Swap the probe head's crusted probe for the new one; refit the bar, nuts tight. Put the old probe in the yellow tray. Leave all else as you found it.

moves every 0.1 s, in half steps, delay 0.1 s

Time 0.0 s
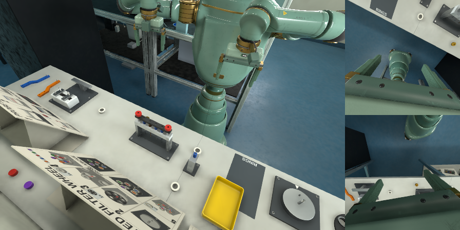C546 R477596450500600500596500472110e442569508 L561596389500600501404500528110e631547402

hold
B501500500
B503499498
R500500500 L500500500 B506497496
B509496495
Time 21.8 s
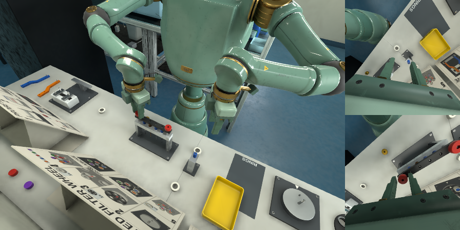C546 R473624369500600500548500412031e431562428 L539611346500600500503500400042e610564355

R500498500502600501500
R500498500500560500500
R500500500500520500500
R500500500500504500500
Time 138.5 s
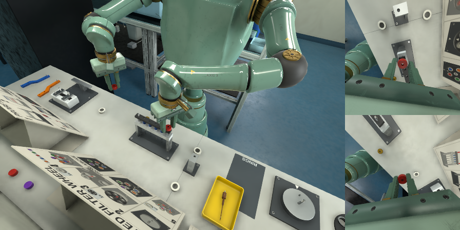C546 R446614395500600500419500441021e416577458 L502626354500600501418500443031e573557351

hold
hold
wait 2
L500498500497548501500e504516502
L500498500497594501500
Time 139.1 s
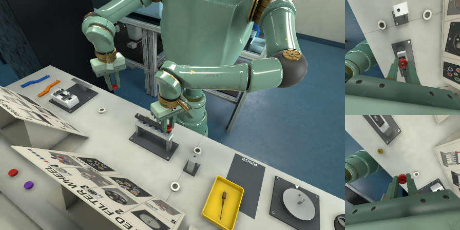C546 R446614395500600500419500441021e416577458 L502626354500600501415500447021e573558351

L500498500498608499500
L500498500498610499500
L500498500500610500500
L497498501500610500500
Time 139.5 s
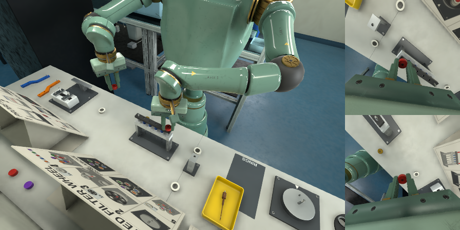C546 R446614395500600500419500441021e416577458 L503626354500600500404500526021e574562352

L497498501500610500500
L497498501498608499500
L497498501498608499500
L497498501498610499500
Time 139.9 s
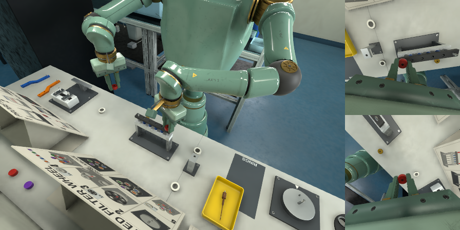C546 R446614394500600500419500441021e416577458 L503626354500600500455500589021e575566353

L497498503498610499500e499522508
L497498503498610499500
L497498503500610500500
L497498503500610500500
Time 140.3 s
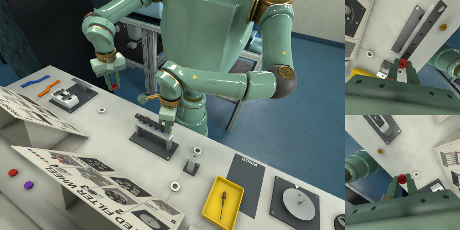C546 R446614394500600500419500441021e416577458 L503626354501600500536499593021e575570354

L496498505498610499500
L496498505498610499500
L496498505499610502500
L498498506500610500500e501522509
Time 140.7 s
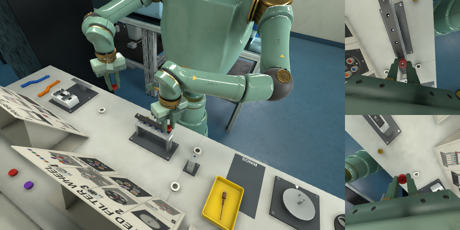C546 R446614394500600500419500441021e416577458 L503626354501600500593499536021e574573356

L498498506500612500500
L498498506500612500500
L498498504500614500500
L498498504500616500500
